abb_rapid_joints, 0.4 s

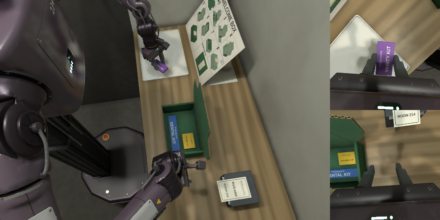R joints 11 60 -51 111 -39 -47 102, 394 -246 935, 34 -1 -94, -3 -100 0, 50. L joints 9 65 -51 99 -39 -20 46, 359 291 882, 18 -21 -96, -77 -64 0, 38. Torso joints 945. Base. Camera 322 -374 1775, 3 42 -91, 99 -14 -3
T_ROB_R: MoveAbsJ [11.3,60.1,-50.7,111.0,-38.5,-47.3,101.5], vmax, fine, tool0;
T_ROB_R: g_MoveTo 49.6;
T_ROB_L: MoveAbsJ [8.7,64.7,-50.9,98.9,-38.8,-20.4,45.7], vmax, fine, tool0;
T_ROB_L: g_MoveTo 38.2;
Set_torso [944.9];
Set_base [0.0,0.0,0.0];

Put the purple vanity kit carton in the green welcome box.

T_ROB_R: MoveAbsJ [11.3,60.1,-50.7,111.0,-38.6,-47.3,101.5], vmax, fine, tool0;
T_ROB_L: MoveAbsJ [10.1,56.0,-49.4,107.8,-44.6,-38.3,66.4], vmax, fine, tool0;
T_ROB_L: g_MoveTo 30.6;
